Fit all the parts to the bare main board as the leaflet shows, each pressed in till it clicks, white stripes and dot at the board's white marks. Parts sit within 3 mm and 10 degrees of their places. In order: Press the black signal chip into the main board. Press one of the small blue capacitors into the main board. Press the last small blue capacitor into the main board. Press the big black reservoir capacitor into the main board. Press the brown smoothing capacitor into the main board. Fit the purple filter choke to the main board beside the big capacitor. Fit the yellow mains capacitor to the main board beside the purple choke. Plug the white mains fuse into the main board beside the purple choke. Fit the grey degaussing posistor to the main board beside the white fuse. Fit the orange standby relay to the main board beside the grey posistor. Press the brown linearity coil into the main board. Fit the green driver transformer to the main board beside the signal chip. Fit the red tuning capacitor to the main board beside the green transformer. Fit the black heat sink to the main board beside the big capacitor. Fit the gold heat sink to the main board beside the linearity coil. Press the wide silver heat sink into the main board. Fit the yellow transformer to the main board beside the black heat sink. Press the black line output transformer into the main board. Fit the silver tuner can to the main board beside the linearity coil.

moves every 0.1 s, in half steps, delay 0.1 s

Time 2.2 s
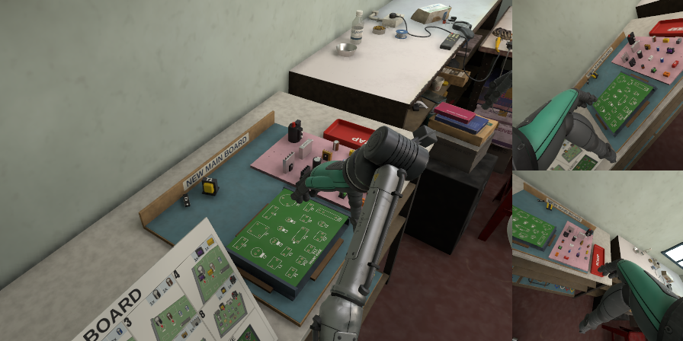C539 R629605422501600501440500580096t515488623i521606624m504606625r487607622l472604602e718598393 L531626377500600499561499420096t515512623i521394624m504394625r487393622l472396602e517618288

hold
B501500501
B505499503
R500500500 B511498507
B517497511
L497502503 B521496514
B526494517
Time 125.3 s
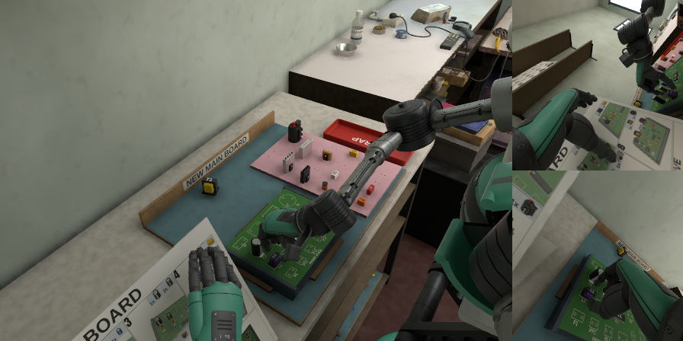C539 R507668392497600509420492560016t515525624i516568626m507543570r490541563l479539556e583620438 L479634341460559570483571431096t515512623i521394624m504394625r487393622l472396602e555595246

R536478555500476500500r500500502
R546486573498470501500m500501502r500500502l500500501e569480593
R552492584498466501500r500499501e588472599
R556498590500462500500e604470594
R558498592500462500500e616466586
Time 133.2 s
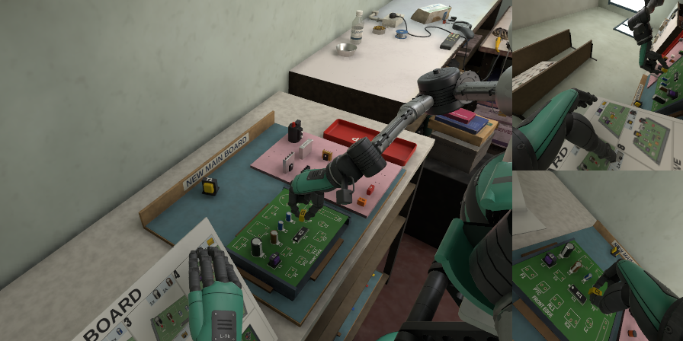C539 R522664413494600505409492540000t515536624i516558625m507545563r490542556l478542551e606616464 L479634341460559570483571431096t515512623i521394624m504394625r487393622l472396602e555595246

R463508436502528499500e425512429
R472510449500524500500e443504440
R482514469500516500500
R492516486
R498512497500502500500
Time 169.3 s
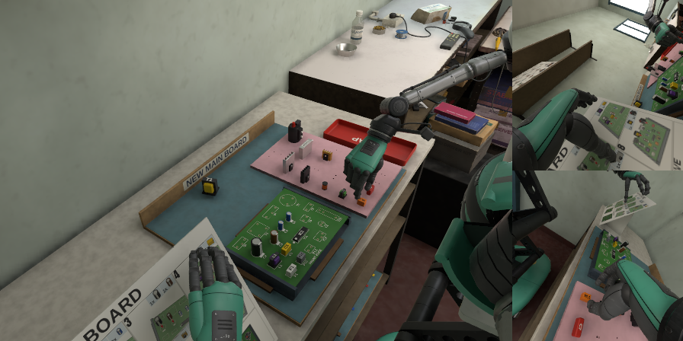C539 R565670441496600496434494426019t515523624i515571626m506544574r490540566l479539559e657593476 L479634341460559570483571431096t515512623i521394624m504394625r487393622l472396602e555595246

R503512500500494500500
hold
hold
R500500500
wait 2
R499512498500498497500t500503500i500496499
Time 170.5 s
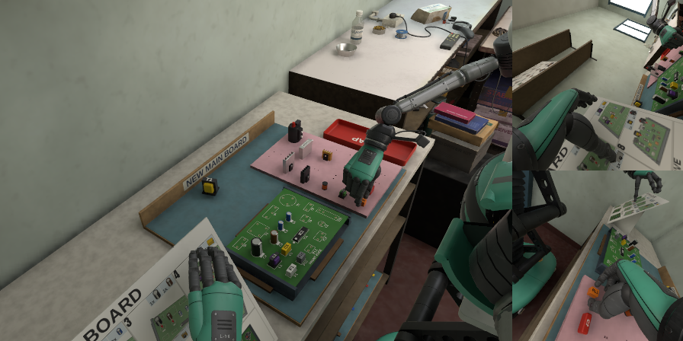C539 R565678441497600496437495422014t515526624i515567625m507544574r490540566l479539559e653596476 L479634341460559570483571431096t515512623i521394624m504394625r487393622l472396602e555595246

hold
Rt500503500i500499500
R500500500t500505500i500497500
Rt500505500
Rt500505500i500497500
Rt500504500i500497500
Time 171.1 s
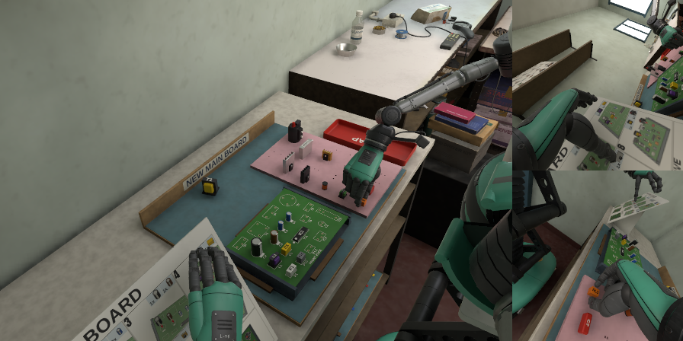C539 R565678441497600496437495422010t515530624i515566625m506544574r490540566l478539560e653596476 L479634341460559570483571431096t515512623i521394624m504394625r487393622l472396602e555595246

Ri500496500
hold
Ri500496500
Rt500505499i500496499r500500499
Rt501513496i502490496m500500497r500500497l501500498
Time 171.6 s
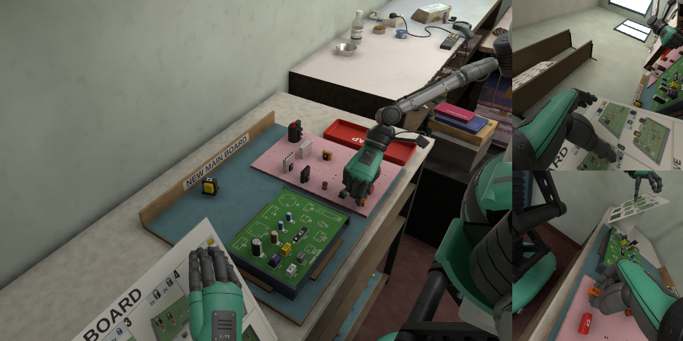C539 R565678441497600496437495422005t515533624i516562625m506544574r490540566l478539560e653596476 L479634341460559570483571431096t515512623i521394624m504394625r487393622l472396602e555595246

Rt502519494i503484494
Rt502516494i503486495m500500497r500500497l501501497
Rt502516494i502485495m500500497r500500497l501500497
Rm500500497r500500497
Rm500500497r500500497l500500498
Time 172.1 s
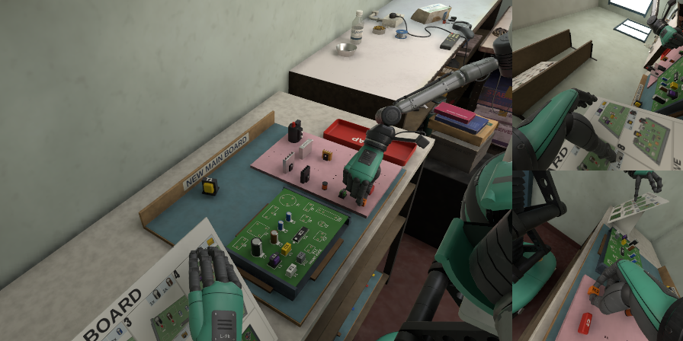C539 R565678441497600496437495422001t515536624i516561625m506544570r490540562l479540556e653596476 L479634341460559570483571431096t515512623i521394624m504394625r487393622l472396602e555595246

R500498500i502484494m500500497r500500497l500500498
R500490500
R500480500500502500500m500500497r500501497l500501498
R496468495500514500500
R490460490500526500500m500500497l500501498
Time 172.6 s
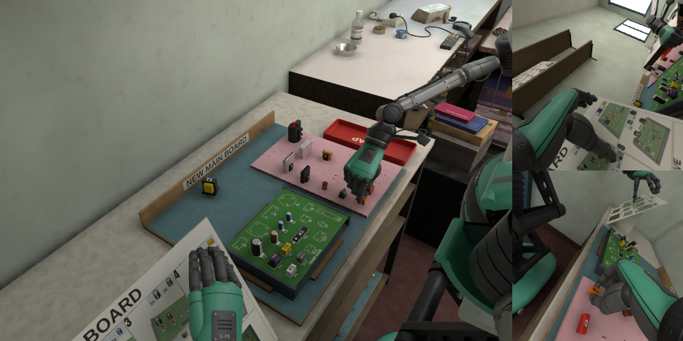C539 R565675441497600496436495423001t515536624i516560625m506544566r491540558l479540553e654595476 L479634341460559570483571431096t515512623i521394624m504394625r487393622l472396602e555595246

R483460480500536500500
R476466471500538500500m500501498r499501499l500501499e497484502
R469476465500540500500
R464482462500540500500
R465486459500540500500r500502499
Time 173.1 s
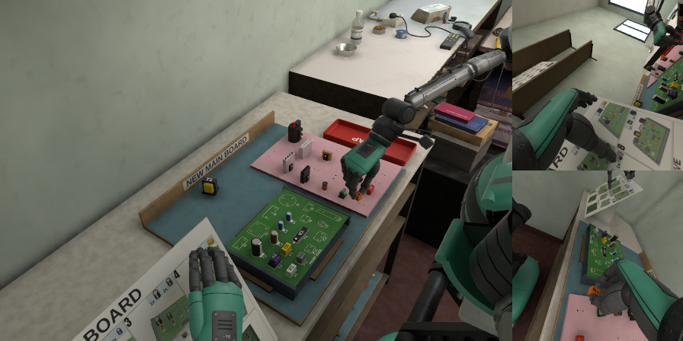C539 R559667435496600498415496448002t515536624i516560625m507545563r490542556l478541551e655592476 L479634341460559570483571431096t515512623i521394624m504394625r487393622l472396602e555595246

R465488459500540500500
R465492459500542500500
R463496460500542500500
R463496460501542502500
R463498460500542503500
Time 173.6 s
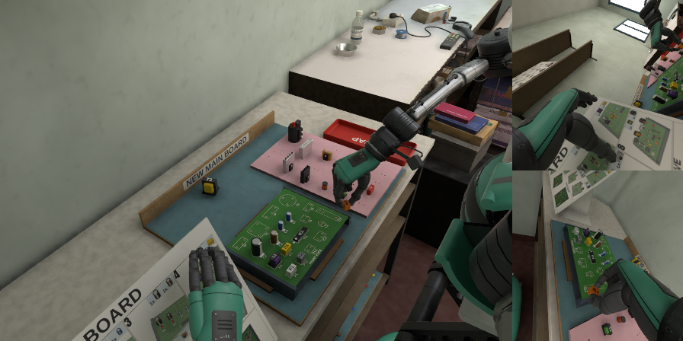C539 R549665424496600499402496481002t515536624i516560625m507545563r490543556l478542551e644597478 L479634341460559570483571431096t515512623i521394624m504394625r487393622l472396602e555595246

R463498460500542503500
R464500462500540500500e421536484
R464500462500540500500e416534477
R463500460500540500500e414534471
R463502460500542500500e413538463
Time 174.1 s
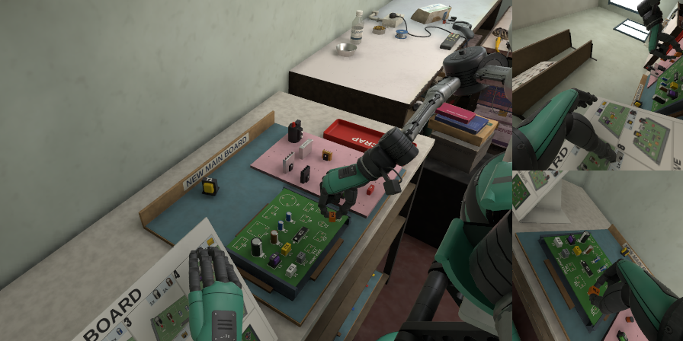C539 R540665415495600501402495517002t515536624i516560625m507545563r490543556l478542551e625606474 L479634341460559570483571431096t515512623i521394624m504394625r487393622l472396602e555595246

R463502460500540500500e415536456
R465502459500540500500e418534449
R464504462500540500500
R465508463502540499500
R468510467502536499500
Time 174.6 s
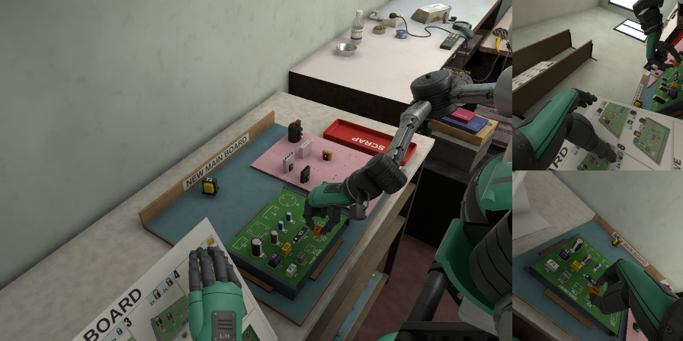C539 R530666405496600502414495551002t515536624i516560625m507545563r490543556l478542551e604615463 L479634341460559570483571431096t515512623i521394624m504394625r487393622l472396602e555595246

R479512475500524500500
R492516489500512500500
R499512498
hold
R500500500
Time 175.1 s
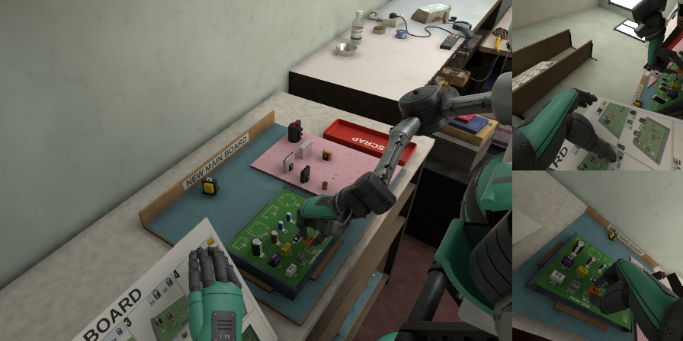C539 R527669400497600503423495564002t515536624i516560625m507545563r490543556l478542551e596621453 L479634341460559570483571431096t515512623i521394624m504394625r487393622l472396602e555595246

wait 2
R500502500
R500506500501496502500
R503510500500494503500
R503510500500494503500
R501508502
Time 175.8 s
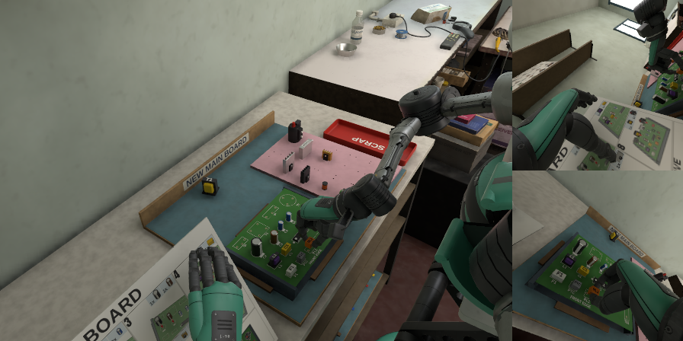C539 R527670400495600503422494562002t515536624i516560625m507545563r490543556l478542551e596621454 L479634341460559570483571431096t515512623i521394624m504394625r487393622l472396602e555595246

R500506500
R500504500
R500504500
R500504500
hold
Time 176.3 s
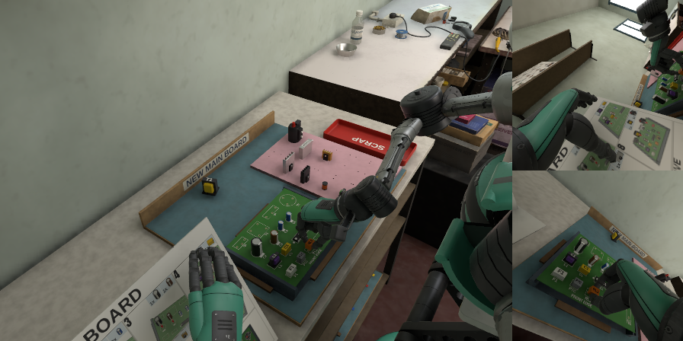C539 R527672400495600503421494561002t515536624i516560625m507545563r490543556l478542551e597621454 L479634341460559570483571431096t515512623i521394624m504394625r487393622l472396602e555595246

hold
hold
hold
R500508500t501522491i504477490
R500512500t502524490i505476489
R500518500t502524490i503475489
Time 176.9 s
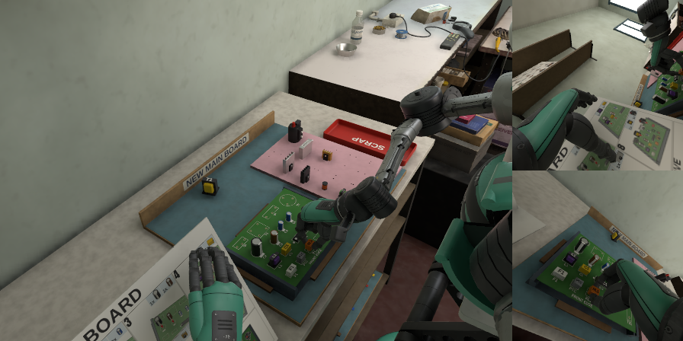C539 R527672401494600503421494561001t516537623i520560625m506545563r490543556l478542551e597621454 L479634341460559570483571431096t515512623i521394624m504394625r487393622l472396602e555595246

R500522500i500475488e499502498
R501524502
R501522502
hold
R500520500t503525489i503476489
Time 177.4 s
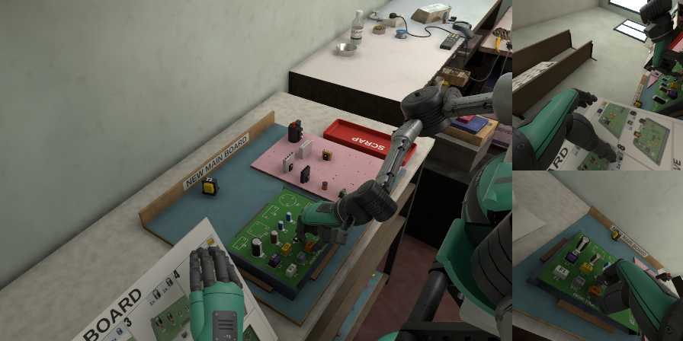C539 R527674400494600503421493561001t515537623i517560624m507545563r490543556l478542551e597622454 L480634341460559570483571431096t515512623i521394624m504394625r487393622l472396602e555595246

hold
hold
R500512500
R499504498
R499500498
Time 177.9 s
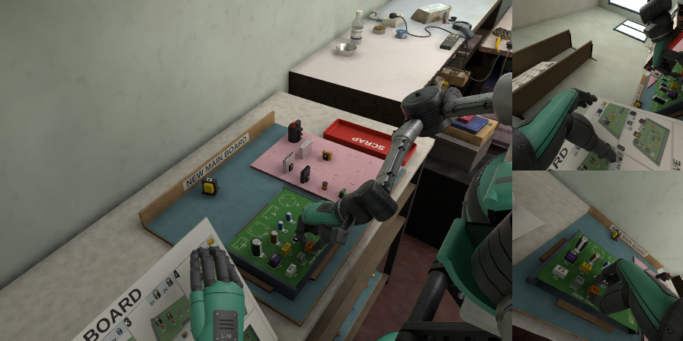C539 R527674401494600504421493561001t516537623i520560625m506545563r490543556l478542551e597622454 L480634341460559570483571431096t515512623i521394624m504394625r487393622l472396602e555595246

R499496498
hold
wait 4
Rt500513495i499487495
R498500497t500501500i500499500
Rt500499500i500501500
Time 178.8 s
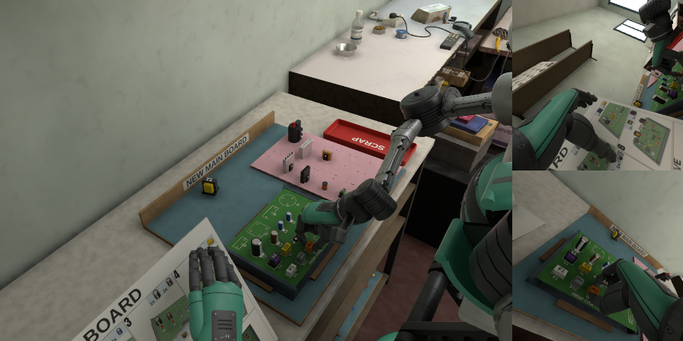C539 R527673401495600504421494561002t516536623i519560625m506545563r490543556l478542551e597622454 L479634341460559570483571431096t515512623i521394624m504394625r487393622l472396602e555595246

R499502498t500499500i501502500
Rt501498500i501502500
R500500500t501498500i501502500
Rt500491500i499506500m500499504r500498504l500499502
R501494502i497506500m500498507l501497503
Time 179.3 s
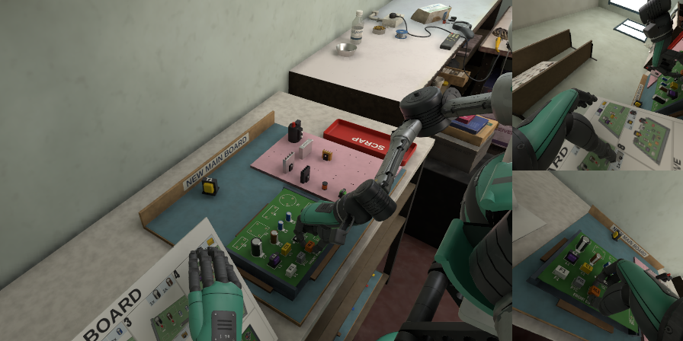C539 R527674400495600503421494561007t517533624i520564625m506545563r490543556l478542551e597622454 L479634341460559570483571431096t515512623i521394624m504394625r487393622l472396602e555595246

R501488502i497504500m500498508r500498507l501498505
R500480500t499497500i497501500m500500506l500499503
R500466500m500501504l500500502
R500454500i498500500m500501503r500500502l500500502e489480506
R500450500r500500502l501499502e489476506
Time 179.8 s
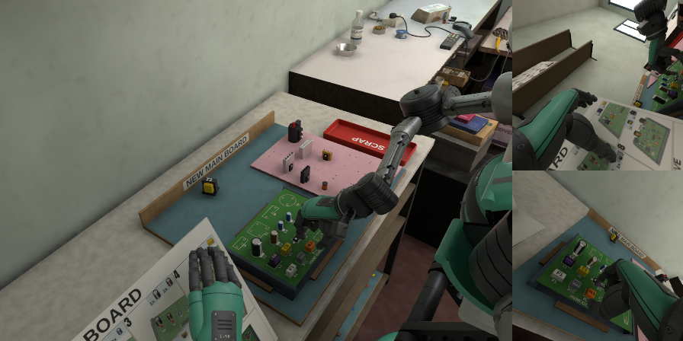C539 R527668400495600503421494561016t515525624i516569625m507544572r490541563l478539556e597621454 L479634341460559570483571431096t515512623i521394624m504394625r487393622l472396602e555595246

R500456500r500500502l500500502
R500472500r500500502l500500502
hold
R500498500
hold
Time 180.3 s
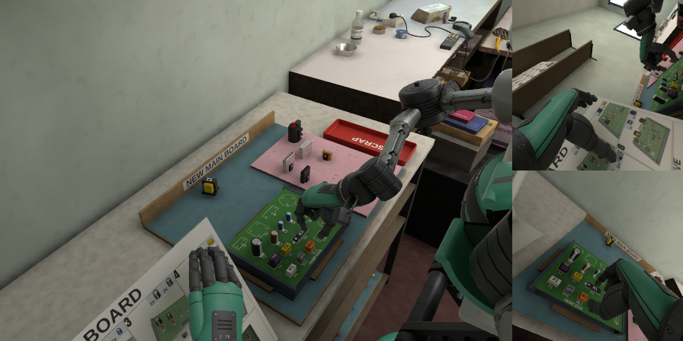C539 R527661400495600503421494561017t515525624i515569625m507544574r490541566l478539559e595617455 L479634341460559570483571431096t515512623i521394624m504394625r487393622l472396602e555595246

hold
Rt500496502i500505502m499500505
Rt499485502i501515502m499504521
Rt500473501i505528501m498525543
Rt500469498i507527499m499549546
Rt501476497i506520497m499557529
Ri505511497m502536509
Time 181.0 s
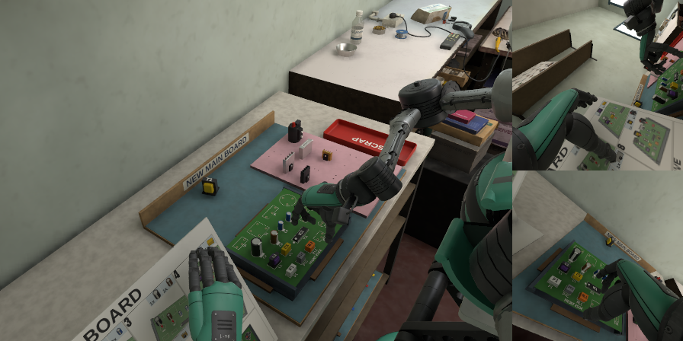C539 R527661400495600503421494561064t515500626i519595627m504564616r490541566l478539559e595617455 L479634341460559570483571431096t515512623i521394624m504394625r487393622l472396602e555595246

Rm502520500
hold
R501498502t500502501i501498500m501496500
R503494508t500508502i500492501m500489500
R505488516t500512501i500489500m500489500
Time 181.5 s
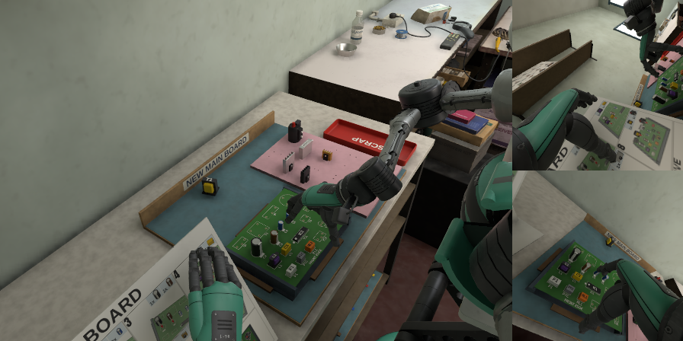C539 R527661400495600503421494561096t515488623i524603625m506604626r490541566l478539559e595617455 L479634341460559570483571431096t515512623i521394624m504394625r487393622l472396602e555595246

R509488533t500513501m500489500
R515490551t500510500m500488500
R521492572i500495499m500488500
R524494587t499503498i500489500m500488500e569476553
R528498599501498502500t499508499i500488500m500488500e583470555
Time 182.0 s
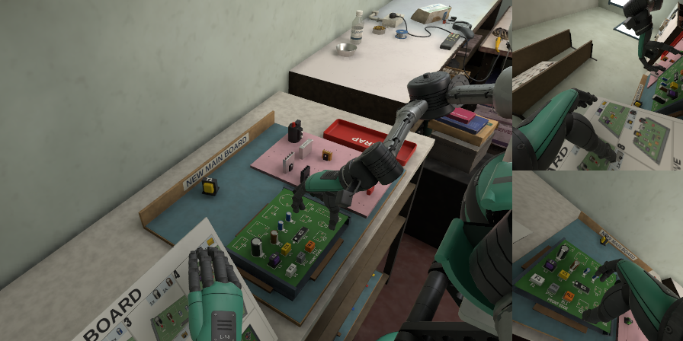C539 R530658411495600503421494561069t516504625i524591625m506584626r490541566l478539559e603615463 L479634341460559570483571431096t515512623i521394624m504394625r487393622l472396602e555595246

R532500603t500511500i500488500m500488500e594470550
R532502608t500512500i500488500m500494500e597468540
R531504606t500511500i500489500m500495500
R529512600t500510500i500495500
R527522594t500502499i500498499m500496499
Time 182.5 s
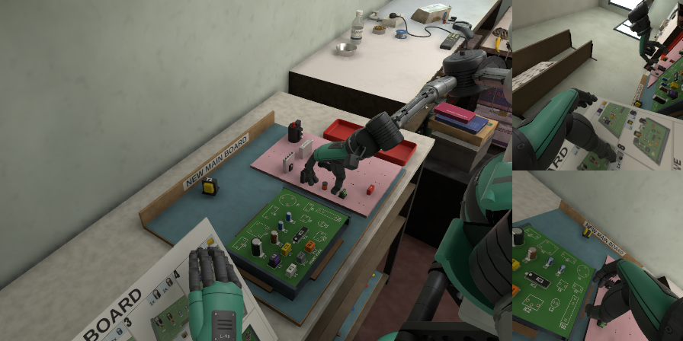C539 R538658437494600504420493560039t515517624i524572626m506571626r490541566l478539559e627607474 L479634341460559570483571431096t515512623i521394624m504394625r487393622l472396602e555595246

R524534579t501515497i499491498m500492497r500500498l501501498
R518542561500498500500t500502500i500499500m500501500r500499500l501500500
R512544540t500507499i500498500m500498499
R507542522t499497501i501504501m500505501r500500501
R503534508t500498501m500502501
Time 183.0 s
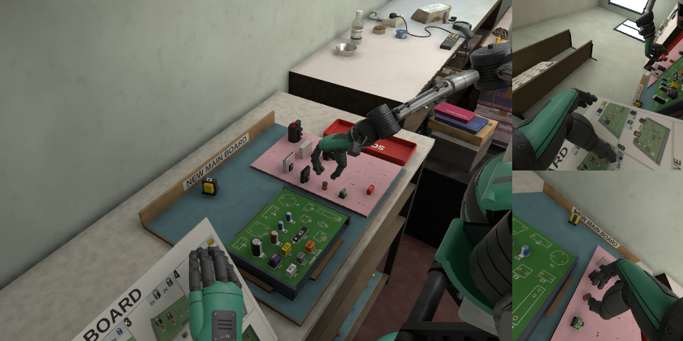C539 R543667456494600503420493559025t515527623i523567625m506566625r490540566l479539559e642605476 L479634341460559570483571431096t515512623i521394624m504394625r487393622l472396602e555595246

R501524502
R500512500501500502500
hold
hold
hold
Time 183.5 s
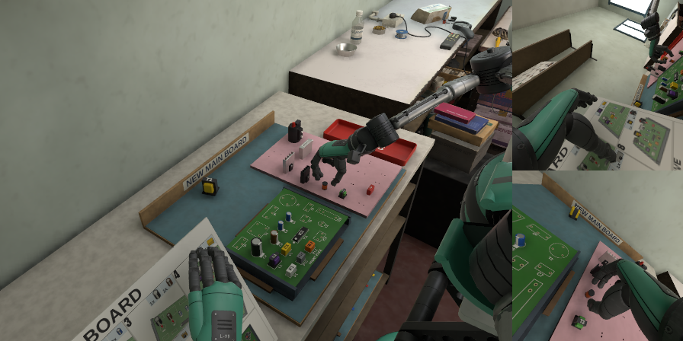C539 R544672457494600504420493559029t515525624i524569625m506569625r490540566l479539559e642607475 L479634341460559570483571431096t515512623i521394624m504394625r487393622l472396602e555595246

hold
R499512498502500499500t500503500m500499500
R499524498504500499500t500509498i499496499m500496498r500500499l500500499e486506498
R499526498t500503500i500499500m500498500r499500500l500500501
R500518500t501508498i499496499m500496499r500500499l500500499
R502512499t500496501i500500501m500501501r500500501l500500501
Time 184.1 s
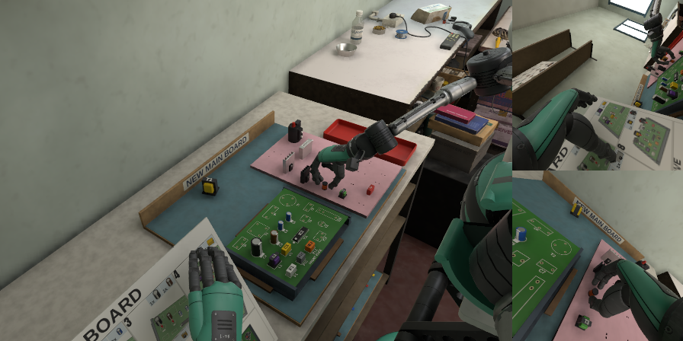C539 R543676457494600506420492559021t515530624i524567625m506566625r490540566l479539559e641608475 L479634341460559570483571431096t515512623i521394624m504394625r487393622l472396602e555595246

hold
hold
hold
Rt500503500i500496500m500497500
Rt500505500i500494500m500495500
Rt500505500i500494500m500495500
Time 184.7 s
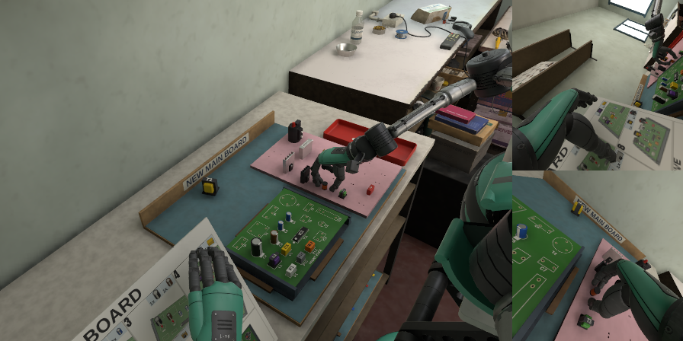C539 R543678457494600506420492559024t515527624i523566626m506566625r490540566l479539560e640608475 L479634341460559570483571431096t515512623i521394624m504394625r487393622l472396602e555595246

Rt500505500i500495500m500495500
Rt500504500m500496500
Rt500504499i500496499m500497499r500500499l500500499
Rt501510497i499494498m500495498r500500497l500500498
Rt501508497l501500497
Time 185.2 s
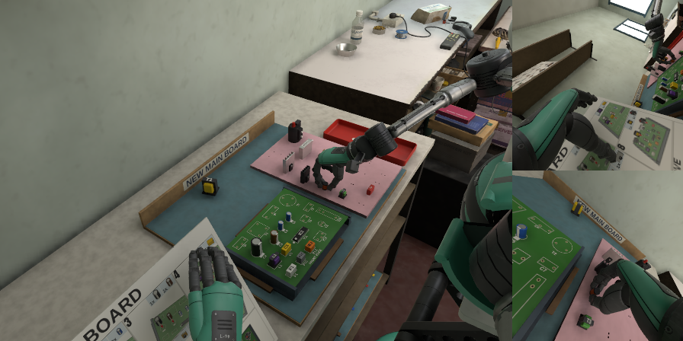C539 R543678457494600506420492559010t515534624i524559626m506560626r490540566l479539560e641608475 L479634341460559570483571431096t515512623i521394624m504394625r487393622l472396602e555595246

Rr500500497
Rt500507497r500500497l501501497
Rt500508497i499495498m499495498r500500497
Rt500509497r500500497l500500498
Rt501510497i499494498m499494497r500500497l500500498
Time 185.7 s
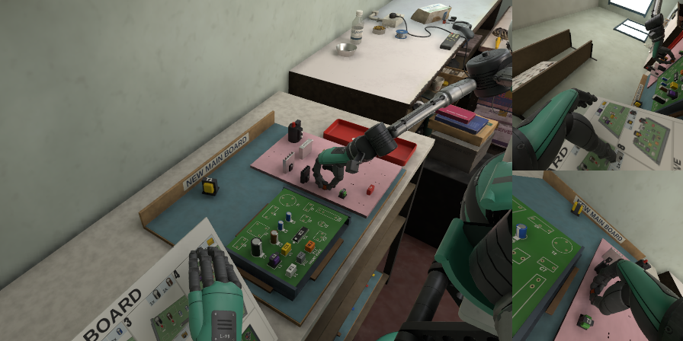C539 R543678457494600506420492559007t516536623i523557625m506559625r490540562l479540556e641608475 L479634341460559570483571431096t515512623i521394624m504394625r487393622l472396602e555595246

R500498500t501511497l500500498
R500492500r500501497l500501498
R500482500l500501498
R500468497
R500460490i499494498r499501499l500501499
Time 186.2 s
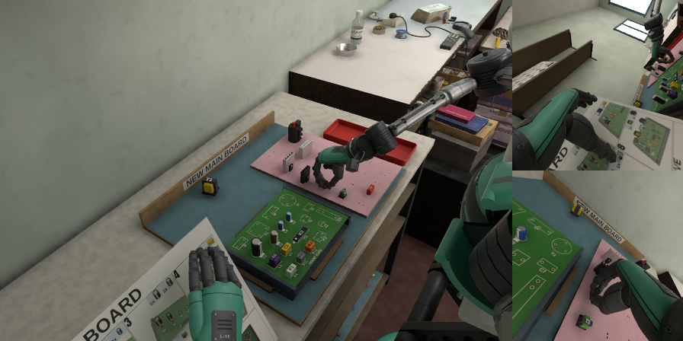C539 R543676457494600506420492559006t516537623i523556625m505558625r490541558l479540553e641608475 L479634341460559570483571431096t515512623i521394624m504394625r487393622l472396602e555595246

R495456474500500497500t500511496m500494497l500501499
R491456454t500512496m500493497r500501499
R485466432t500513495i499493497r500501499
R483478416e440516492
R480490405t501515495m500492497r500501499e428522486
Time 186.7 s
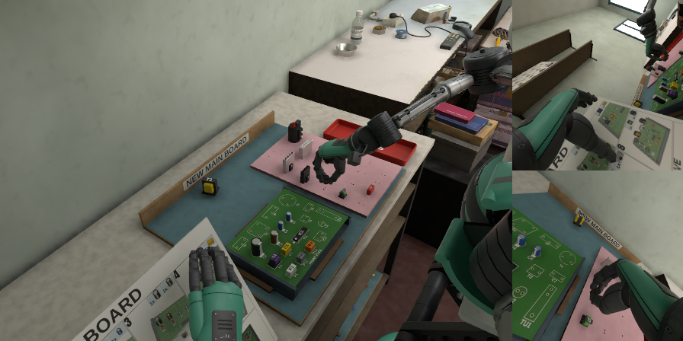C539 R542666448495600506420493559005t515537623i524556625m505558624r490542556l478542551e636607475 L479634341460559570483571431096t515512623i521394624m504394625r487393622l472396602e555595246

R481498407e425526479
R483504413499498498500i498494498e429528475
R487504425m500491496
R489508441
R491512454
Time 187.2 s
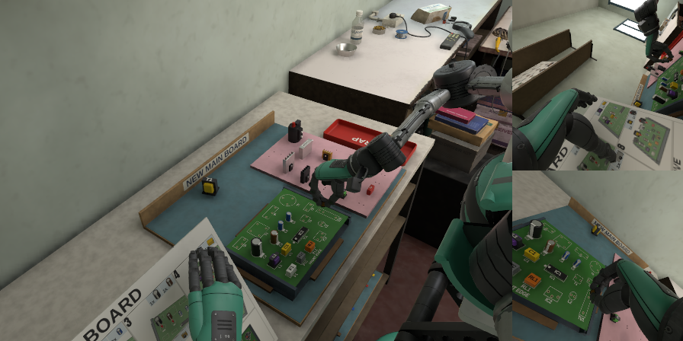C539 R537665425496600506419493559005t515538623i524556625m506559625r490543556l478542551e618614470 L479634341460559570483571431096t515512623i521394624m504394625r487393622l472396602e555595246

R495516474
R499516488
R499510498
hold
hold
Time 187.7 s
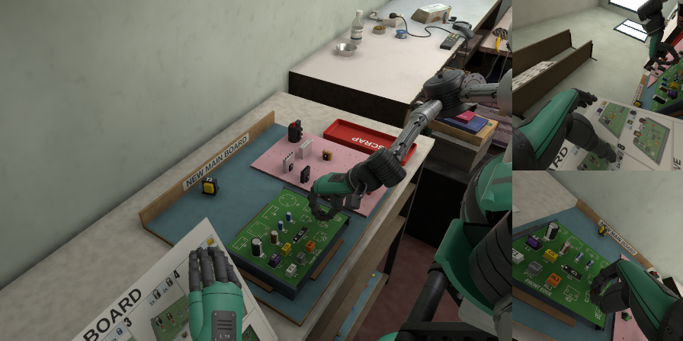C539 R536669419496600506419493559005t515538623i523556625m506559625r490543556l478542551e613617466 L479634341460559570483571431096t515512623i521394624m504394625r487393622l472396602e555595246

hold
hold
R502504499500494497500
R502508499502488496500
R500508500502486496500
R500508500500488497500
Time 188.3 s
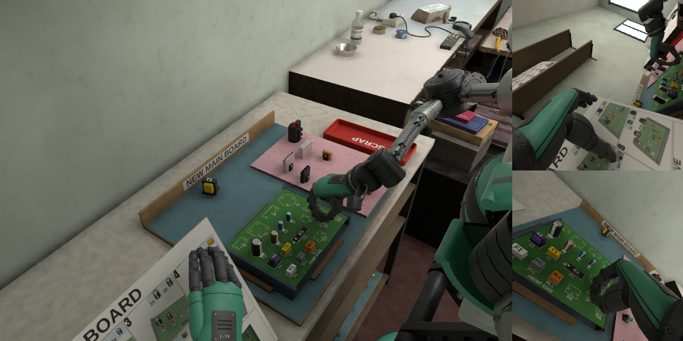C539 R536670419497600506416494554005t515538623i523556625m506559625r490543556l478542551e614617467 L479634341460559570483571431096t515512623i521394624m504394625r487393622l472396602e555595246

R500506500
R500506500
R500504500
R500504500
hold
